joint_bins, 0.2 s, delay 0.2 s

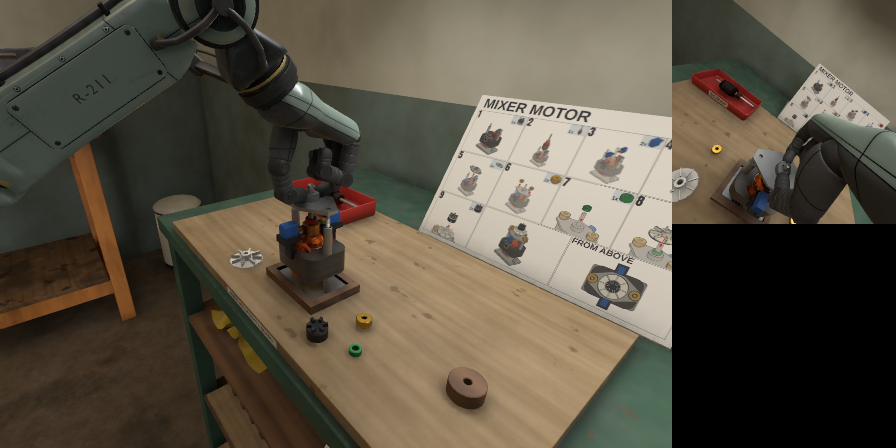R joints -6 15 107 10 -85 -13, 637 116 156, 0 1 -100, 93 37 1, 7, tips 23 37 128, 24 73 131, 8 54 75, -14 51 67. Torso joints 726. Camera 524 -346 350, 27 86 -43, 96 -29 2

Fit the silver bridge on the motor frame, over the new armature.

128 127 127 127 130 129 0 128 128 128 128 128 128 128 128 128 128 128 128 128
